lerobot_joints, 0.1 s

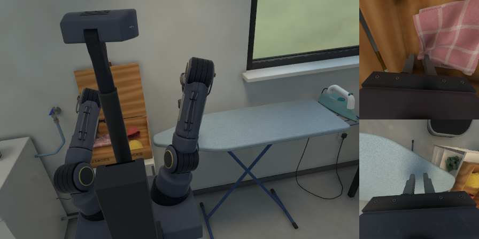R joints -15 11 -27 105 -17 63 -14, 400 -318 1042, 0 0 -100, -18 98 0, 20. L joints -25 67 -51 74 48 32 45, 671 215 870, 41 0 -91, -89 20 -40, 24. Torso joints 540. Base. Camera -693 -93 1745, 84 -13 -53, -19 -98 -7
{"right_j1.pos": -15.4, "right_j2.pos": 10.6, "right_j3.pos": -26.8, "right_j4.pos": 104.8, "right_j5.pos": -16.8, "right_j6.pos": 62.7, "right_j7.pos": -13.9, "right_grip.pos": 18, "left_j1.pos": -24.7, "left_j2.pos": 66.9, "left_j3.pos": -50.7, "left_j4.pos": 74.5, "left_j5.pos": 48.3, "left_j6.pos": 31.9, "left_j7.pos": 45.1, "left_grip.pos": 21, "t1.pos": 539.5, "forward.pos": 0.0, "left.pos": 0.0, "turn_left.pos": 0.0}

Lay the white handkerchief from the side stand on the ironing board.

{"right_j1.pos": -15.4, "right_j2.pos": 10.6, "right_j3.pos": -26.8, "right_j4.pos": 104.8, "right_j5.pos": -16.8, "right_j6.pos": 62.7, "right_j7.pos": -13.9, "right_grip.pos": 18, "left_j1.pos": -24.1, "left_j2.pos": 67.5, "left_j3.pos": -51.0, "left_j4.pos": 72.7, "left_j5.pos": 48.0, "left_j6.pos": 32.8, "left_j7.pos": 45.8, "left_grip.pos": 21, "t1.pos": 539.5, "forward.pos": -0.1, "left.pos": 0.1, "turn_left.pos": 0.0}
